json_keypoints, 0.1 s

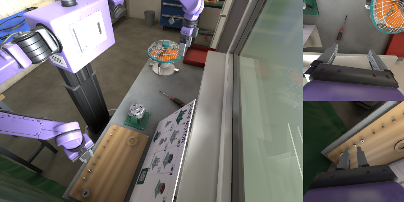R 362 -416 85, 0 1 -100, 27 96 1, 24. L 537 236 311, 0 0 -100, 0 100 0, 94. Base. Camera 721 -513 755, -29 58 -76, 89 46 1
{"right": {"points": [361.8, -416.9, 205.0, 356.3, -437.3, 84.8, 368.4, -394.9, 85.1]}, "left": {"points": [536.5, 236.2, 431.2, 536.7, 293.2, 311.2, 536.7, 179.2, 311.2]}, "base": [0.0, 0.0, 0.000]}

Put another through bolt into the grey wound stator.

{"right": {"points": [360.6, -439.2, 184.8, 352.0, -460.0, 64.9, 368.5, -419.1, 64.7]}, "left": {"points": [536.8, 236.5, 430.9, 536.9, 293.5, 310.9, 537.0, 179.5, 311.0]}, "base": [0.1, 0.0, 0.000]}
